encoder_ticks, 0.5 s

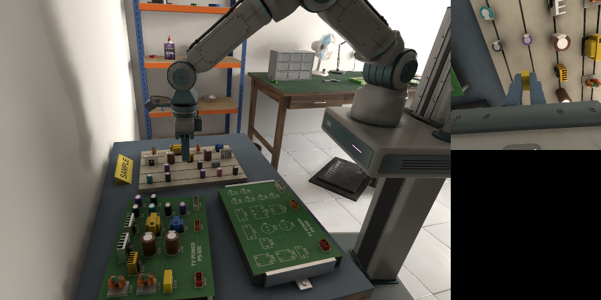R joints -24 55 -21 80 23 49 -8, 658 118 73, 0 0 -100, 7 -100 0, 11. Torso joints 562. Camera 592 774 423, -6 -89 -45, -100 5 4
1778,2677,1813,2955,2308,2605,1959,11,562

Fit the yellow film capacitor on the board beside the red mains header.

1606,2609,1736,3075,2374,2586,2255,0,561
